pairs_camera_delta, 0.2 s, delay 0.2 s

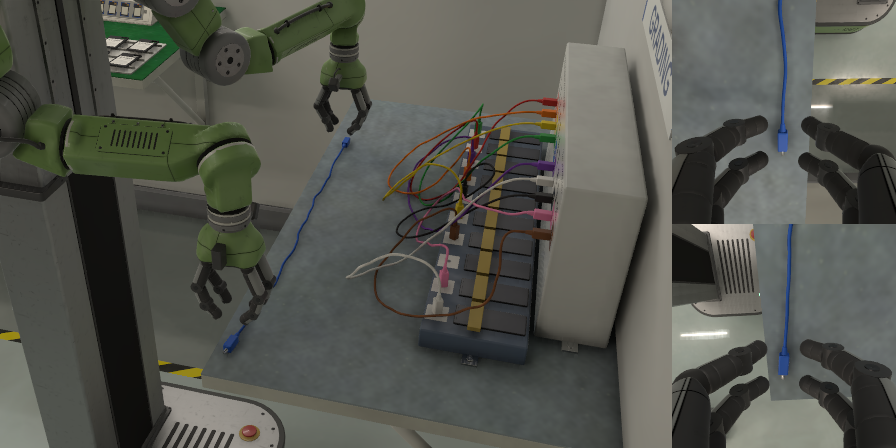R -150 122 1180, -2 84 54, 96 16 -22, 28, tips 19 -22 146, 18 22 147, -18 22 147, -18 -22 147. L 15 -214 1689, -1 83 55, -96 -16 23, 29, tips 19 22 146, 18 -22 146, -18 -22 147, -18 22 146. Base. Camera 816, 2 -83 -55

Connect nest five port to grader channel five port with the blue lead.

R: position x=+1 y=+0 z=+0 rotation rx=+0.1 ry=+0.0 rz=+0.1 grip=-1 index index_x=+0 index_y=+0 index_z=+0 middle middle_x=+0 middle_y=+1 middle_z=+0 ring ring_x=+0 ring_y=-1 ring_z=+0 | L: position x=-3 y=+1 z=+4 rotation rx=+0.0 ry=-1.0 rz=-0.3 thumb thumb_x=+0 thumb_y=+0 thumb_z=+0 index index_x=+0 index_y=+0 index_z=+0 middle middle_x=+0 middle_y=+0 middle_z=+0 ring ring_x=+0 ring_y=+0 ring_z=+0 | base forward=+0 left=+0 turn_left=+0.0
